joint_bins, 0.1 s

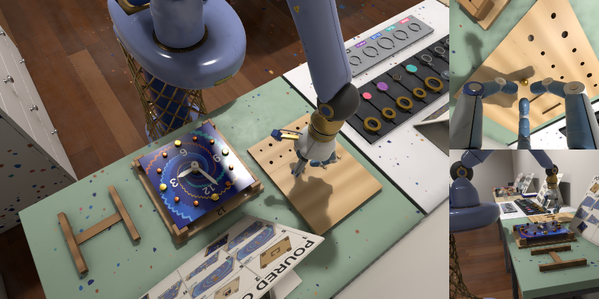R joints -8 46 0 96 0 38 -100, 550 75 51, 0 0 -100, -31 95 0, 23, tips 0 -20 132, 17 10 132, -17 10 133. Torso joints 586. Base. Camera 721 -294 715, -41 29 -86, 55 83 1

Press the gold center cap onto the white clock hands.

128 128 128 128 128 128 128 43 128 128 128 128 128 128 128 128 128 128 128 128 128
